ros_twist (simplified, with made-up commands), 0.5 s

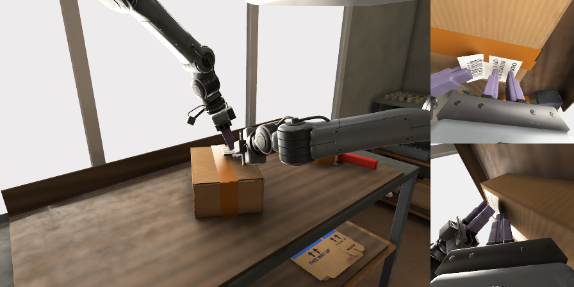R 402 -11 995, 86 7 -51, -51 12 -85, 0. L 478 -21 996, -9 -37 -93, 98 -22 -1, 20. Base. Camera -332 300 1325, 89 -29 -35, -32 -95 -3

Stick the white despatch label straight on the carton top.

right_twist: {linear: {x: 0.000, y: 0.000, z: 0.000}, angular: {x: 0.00, y: 0.00, z: 0.00}}
right_gripper: {position: 0.000}
left_twist: {linear: {x: 0.000, y: -0.001, z: -0.014}, angular: {x: 0.00, y: 0.00, z: 0.00}}
left_gripper: {position: 0.020}
cmd_vel: {linear: {x: 0.000, y: 0.000}, angular: {z: 0.000}}
